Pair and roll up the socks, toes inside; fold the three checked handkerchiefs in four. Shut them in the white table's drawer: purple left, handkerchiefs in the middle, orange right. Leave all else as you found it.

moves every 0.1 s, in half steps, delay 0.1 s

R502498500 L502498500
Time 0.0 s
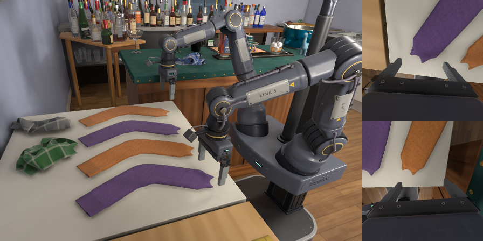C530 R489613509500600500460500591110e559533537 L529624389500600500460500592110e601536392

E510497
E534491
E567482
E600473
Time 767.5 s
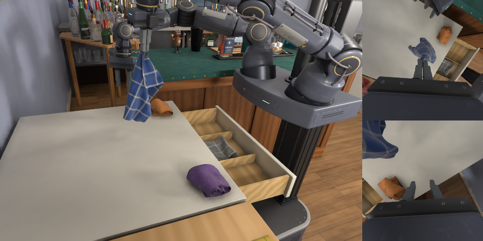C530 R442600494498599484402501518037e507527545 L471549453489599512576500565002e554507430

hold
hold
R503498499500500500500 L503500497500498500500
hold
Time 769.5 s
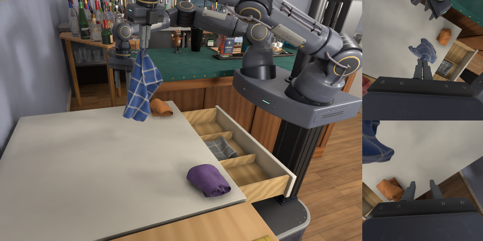C530 R441601494497599485402500519037e507527545 L471547453489599513575500567002e553508433

hold
hold
hold
hold
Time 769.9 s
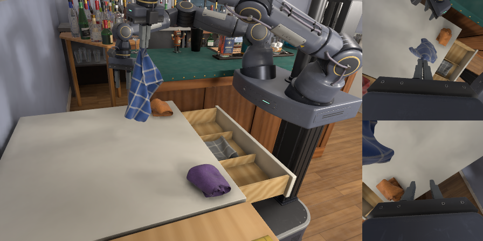C530 R441601494497599485402500519037e507527545 L471547453489599513575500567002e553508433

L520500497500496500500
L539500498500492500500e526462437
L557496496500488500500e540450430
L567498498498484499500e544448440
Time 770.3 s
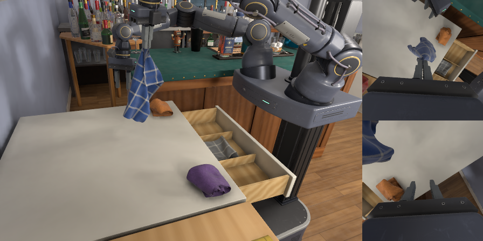C530 R441601494497599485402500519037e507527545 L476547453488599512572500569002e559500422

L574502496497482497500
L574504496498480495500
L569506492498476495500
L567508487498474495500
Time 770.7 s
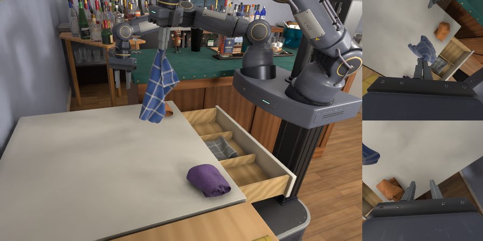C530 R441601494497599485402500519037e507527545 L490548452489599508561500579002e569489413

L549514482495474496500
L529520479494476498500
L509530482493484497500
L500538483492490499500
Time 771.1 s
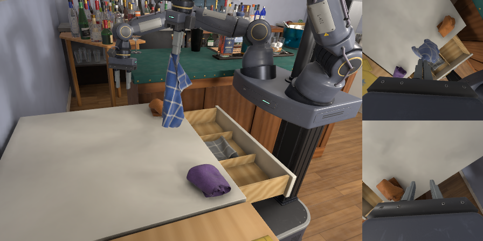C530 R441601494497599485402500519037e507528545 L499551449490599503546502589002e574486411

L495542485492494499500
L494540483494496500500
L493542480495496502500
L491546473495496502500
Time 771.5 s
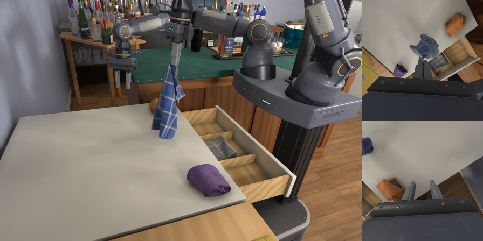C530 R441601494497599485402500519037e507527545 L497560446491600497542506590002e572488411

L491544469
L489542466497500503500
L486544463
L487542461e486528480
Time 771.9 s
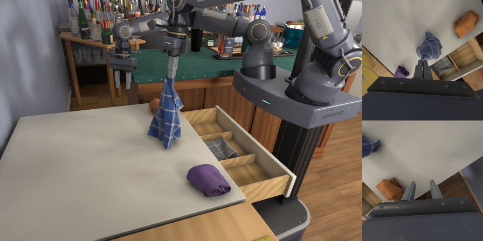C530 R441601494497599485402500519037e507527545 L494571439489599494541510591002e569492409

L487540461499500504500e488528481
L487540461497500503500e489526485
L487542461497500503500
L487542461
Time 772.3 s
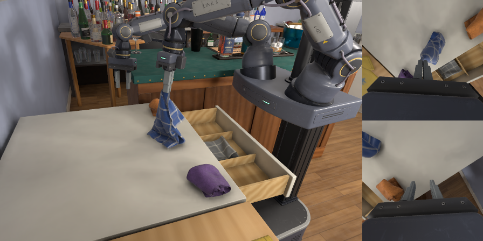C530 R441601494497599485402500519037e507528545 L491579431488599493541512591002e567496406

L489542462497500503500
L487542461
L487542461499500504500
L487542461499500504500
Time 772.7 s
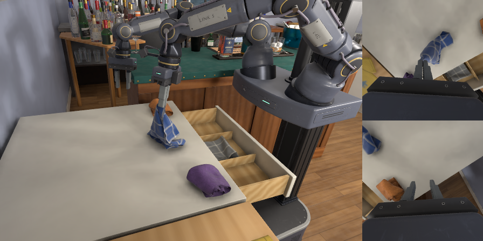C530 R441601494497599485402500519037e507527545 L488589423486599491541514590002e565501404

L486540463499500504500
L488540463497500503500
L487542461497500503500
L486542463499500504500
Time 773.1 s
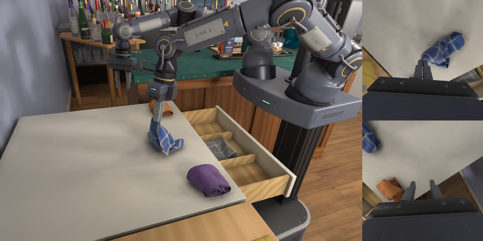C530 R441601493497599485402500519037e507527545 L484599414484598489540516590002e562509401

L487540461498498506500
L489540462
L489536466499500504500
L489532468499500504500
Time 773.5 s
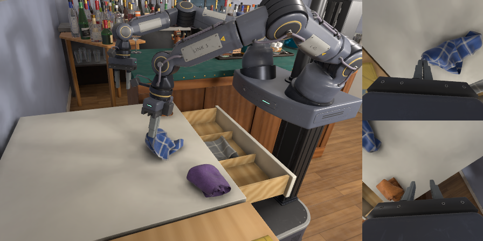C530 R441601493497599485402500519037e507527545 L481608406482598488539518590002e560515398

L490530470
L491526473497500503500
L491528473
L492526471499500504500
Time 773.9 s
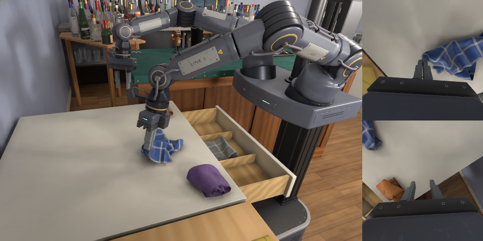C530 R441601493497599485402500519037e507527545 L479614400480597487539520590002e559520398

L492526471
L491526473499500504500
L491528473497500503500
L491524473
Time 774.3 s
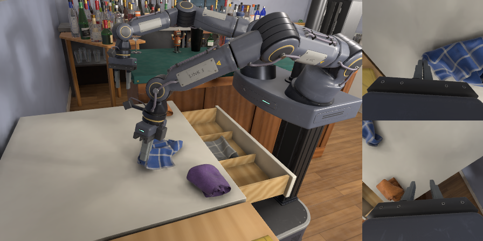C530 R441601493497599485402500519037e507527545 L476620394479597486539522590002e558526396

L493518478499500502500
L497512486499500502500
L499506491
hold
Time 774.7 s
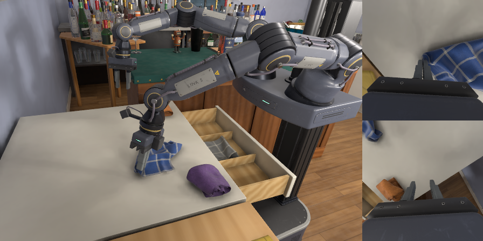C530 R441601493497599485402500519037e507527545 L474625389477596485539523589002e557531396

hold
hold
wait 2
L499496502
hold
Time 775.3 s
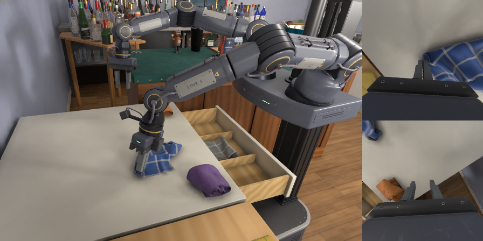C530 R441601493497599485402500519037e507527545 L474625389477596485538523589002e557531396

L501498503
hold
hold
L502498501499500502524
hold
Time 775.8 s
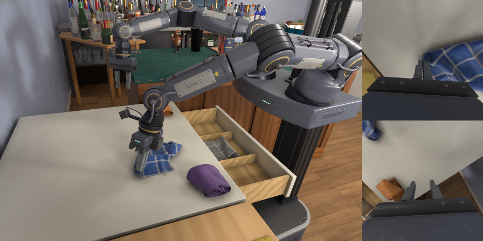C530 R441601493497599485402500519037e507527545 L474625390477596485538523589002e557531396

hold
hold
hold
hold
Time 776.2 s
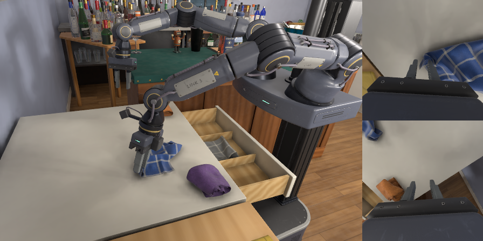C530 R441601493497599485402500519037e507527545 L474625390477596484538524589026e557531396

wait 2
R509500493500504500500 L503488497e500506494
R517502483500510500500 L502478494500500500505
R523504474500516500500 L503470493
R529506468500518500500 L504470495503498499507
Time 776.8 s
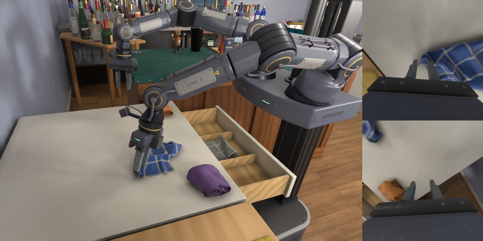C530 R443602491496599485403500524037e508526545 L474622389477596484538524589026e558530395

R534510462500524500500 L506476500507490498500
R535512458503530499500 L513484505511482498509
R537512454503532497500 L522488510514476497500
R537512452503532497500 L528490515516474498500
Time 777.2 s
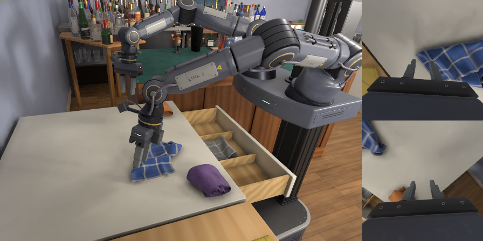C530 R449604483494599487409500542037e508523541 L475618389480597488530518594035e559527394

R537514452503534499500e496498466 L535492522516474498500
R541514449503534499500e496500464 L538494523516474498503
R541514449503534499500 L537496521516474498500
R539514448503534499500 L535498520516474498500
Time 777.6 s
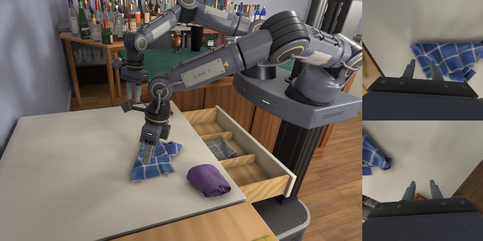C530 R457608472493599491423500564037e508521534 L482617394483598496511506599038e563522390

R537514448503530499500 L533500519510474495500
R537514448501528498500 L532500518505470493500
R538514446501528498500 L529504520501470492500
R537512448501528498500 L528508517500472494500
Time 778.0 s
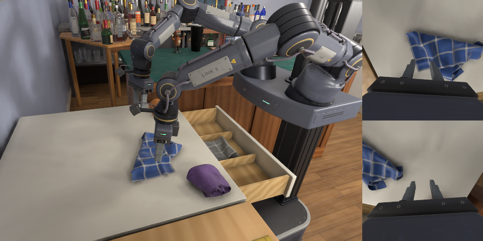C530 R465611461492600494439500579037e508521524 L489617398487599499490500599038e564518391

R536512445500526500500e501514453 L528512515500470494500
R534512449500524500500e502514456 L525512514502472494500
R526510461500520500500 L518510513502478494500
R520506471500514500500 L515508510501484496500
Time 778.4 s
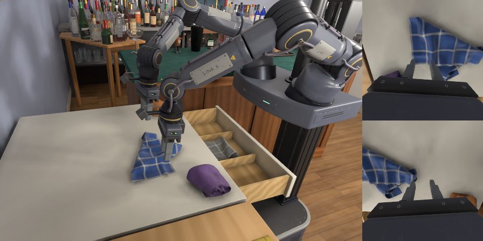C530 R471614450492600496453500588037e508522517 L493620400491600498471500596038e563517393

R512502485500508500500
hold
L502498501
hold
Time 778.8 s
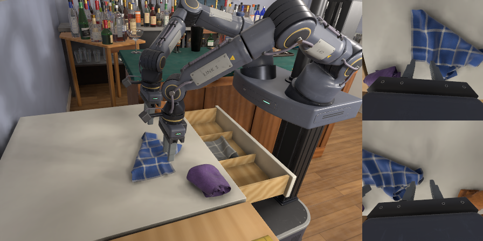C530 R474615446492600497460500592037e509522512 L495621402493600498465500594038e563516393

hold
hold
R501498503
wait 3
L505512498500502500500
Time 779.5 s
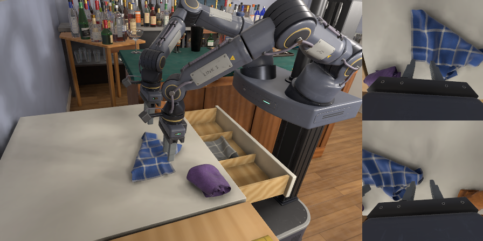C530 R474615446492600497460500592037e509522513 L495621402493600498465500594038e563516393

L507528492500504500500
L510536491500504500500
L507532492500504500500e497528490
L506520496e498522493
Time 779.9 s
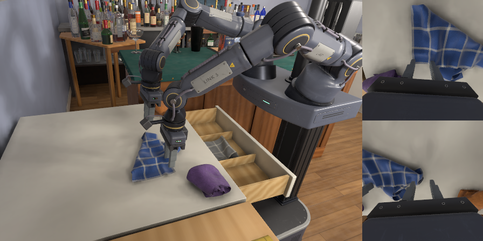C530 R474615446492600497460500592037e509522513 L497628400493600498468500595038e562521392

Le500512496
hold
hold
L503506499
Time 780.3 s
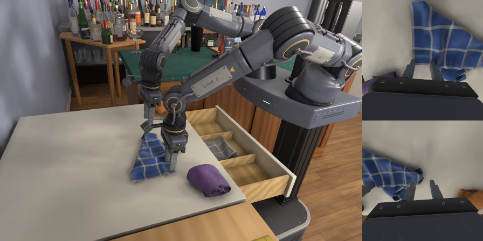C530 R474615446492600497460500592037e509522513 L497629400493600498468500595038e562522391

L503512499
L502514501
L502514501
hold
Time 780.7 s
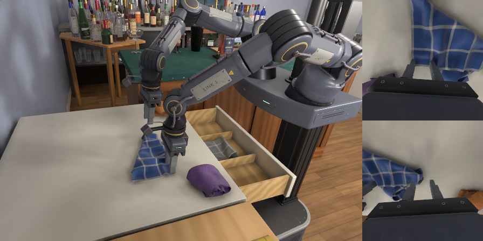C530 R474615446492600497460500592037e509522513 L497631400494600498468500595038e562523391

L502502501
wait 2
L502502501500500500490
L502502501500500500490
L502502501500500500490
hold
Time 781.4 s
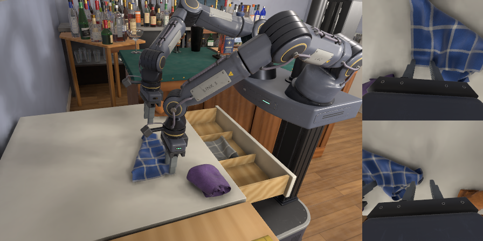C530 R474615446492600497460500592037e509522513 L497632399494600498468500595028e561524391

L502502501499500502503
hold
L502502501500500500496
hold
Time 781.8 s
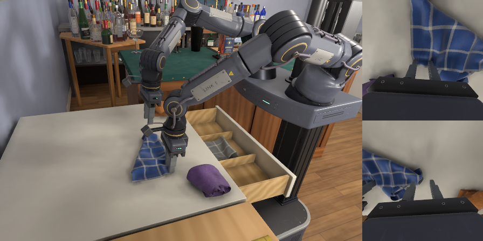C530 R474615446492600497460500592037e509522513 L497632399493600498468500595028e561524391

hold
hold
hold
hold
L504502501500500500493
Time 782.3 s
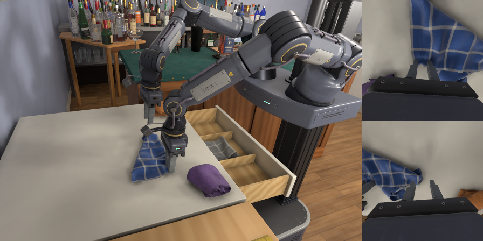C530 R474615446492600497460500592037e509522513 L497632399493600498468500595024e561524391

hold
hold
hold
L504502501500500500493
hold
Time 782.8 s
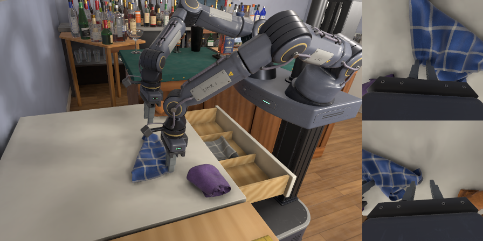C530 R474615446492600497460500592037e509522513 L497632399493600498468500595011e561524391

hold
hold
L502502501500500500497
L502502501500500500504
hold
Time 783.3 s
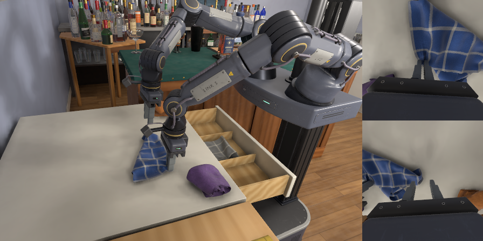C530 R474615446492600497460500592037e509522513 L497632399493600498468500595005e561524391

hold
L503502503500500500490
hold
hold
hold
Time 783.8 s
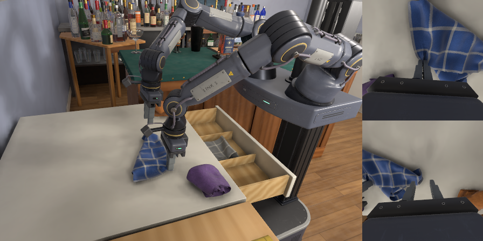C530 R474615446492600497460500592037e509522513 L497632399493600498468500595002e561524392

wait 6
R496496509 L501488503
R491492518 L503474503500498500500
R486488527 L502456505500496500500
R483484532 L502446507500496500500
R483484532 L500440511500496500500
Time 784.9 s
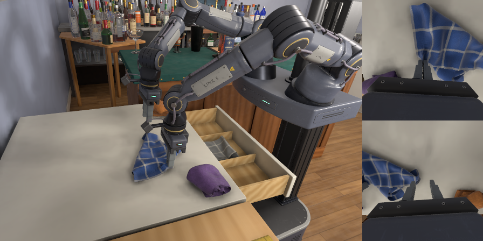C530 R471613451492600497460500592037e509520517 L497625400493600498466500594002e563518392

R484486530 L502442511500496500500
R483488532 L502442511500494500500
R484488530 L501444513500494500500
R485488528 L501444515500496500500
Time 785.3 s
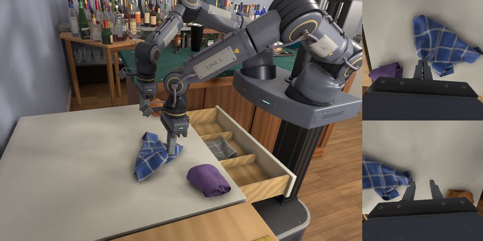C530 R467610457492600497460500592037e509519521 L497613402493600497462500593002e566510394

R484488530 L501442515500496500500
R483488532e498504523 L502440516500490500500e513472505
R483488534500502500500 L501434520501486503500
R482488536500504500500 L502430522503484503500
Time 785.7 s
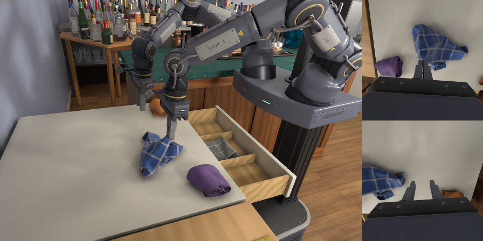C530 R463608464492600497460500592037e508518527 L497600406493600497457500590002e569502395

R482488536500504500500 L503430527503482503500
R480488535500504500500 L503430531503482503500
R483490534500504500500 L503432531501482503500
R483490534500504500500 L502432533502482505500
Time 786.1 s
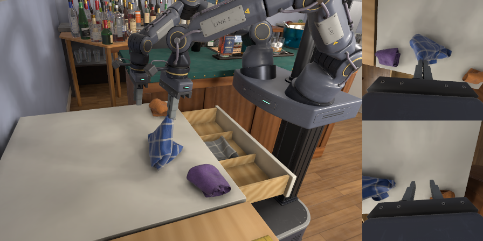C530 R460606470492600497462500593037e509517530 L497587411491600498447497585002e572496398

R483490532500504500500 L504434534502482505500
R485490528500504500500 L504434536503482503500
R486492527500504500500 L501434537503482503500
R486492525500506500500 L503434537503482503500
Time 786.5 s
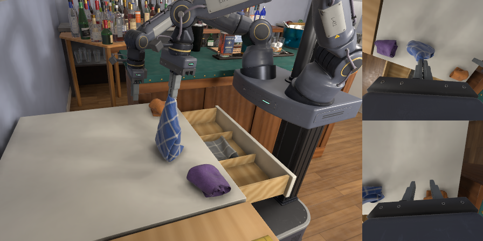C530 R456604477492600497465500594037e509516534 L497573418488599498437494577002e576488403

R490494522 L503436537503480503500e513480518
R492494521500504500500 L502434539504476506500e513482518
R491494518500504500500 L502436539507472505500
R492494516502504501500 L503434542507470505500
